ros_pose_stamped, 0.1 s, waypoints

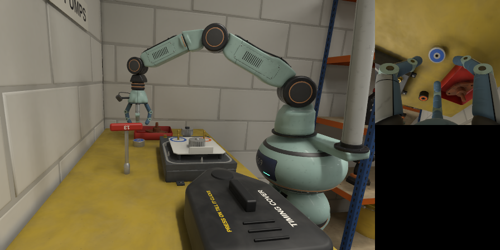R 595 -227 961, -1 0 -100, 1 -100 0, 70, tips 0 -43 146, 38 22 147, -37 21 147. Base. Camera 547 748 1161, -18 -96 -21, -98 17 5
pose: {position: {x: 0.5946, y: -0.2271, z: 0.9610}, orientation: {x: 1.000, y: 0.005, z: -0.004, w: 0.002}}
gripper: {position: 0.0704}
thumb: {thumb_x: 0.0000, thumb_y: -0.0430, thumb_z: 0.1463}
index: {index_x: 0.0375, index_y: 0.0220, index_z: 0.1470}
middle: {middle_x: -0.0375, middle_y: 0.0212, middle_z: 0.1469}
base: {forward: 0.0000, left: 0.0000, turn_left: 0.000}

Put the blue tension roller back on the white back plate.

pose: {position: {x: 0.5948, y: -0.2251, z: 0.9123}, orientation: {x: 1.000, y: 0.005, z: -0.002, w: 0.002}}
gripper: {position: 0.0705}
thumb: {thumb_x: 0.0000, thumb_y: -0.0437, thumb_z: 0.1463}
index: {index_x: 0.0373, index_y: 0.0222, index_z: 0.1464}
middle: {middle_x: -0.0380, middle_y: 0.0215, middle_z: 0.1463}
base: {forward: 0.0003, left: 0.0000, turn_left: 0.000}
